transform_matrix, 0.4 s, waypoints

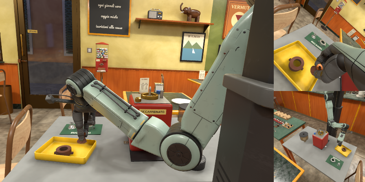R 316 497 88, 0 0 -100, 97 25 0, 13, tips 19 39 148, 31 71 150, 8 71 150, -13 52 68. Camera -325 216 418, 97 11 -21, 12 -99 5
matrix: -0.251 0.968 0.000 0.316 0.968 0.251 0.001 0.497 0.001 0.000 -1.000 0.088; gripper: 0.013; thumb: 0.019 0.039 0.148; index: 0.031 0.071 0.150; middle: 0.008 0.071 0.150; ring: -0.013 0.052 0.068

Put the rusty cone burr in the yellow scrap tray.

matrix: -0.251 0.968 0.000 0.316 0.968 0.251 0.001 0.497 0.001 0.000 -1.000 0.044; gripper: 0.000; thumb: 0.020 0.047 0.146; index: 0.030 0.066 0.149; middle: 0.008 0.066 0.148
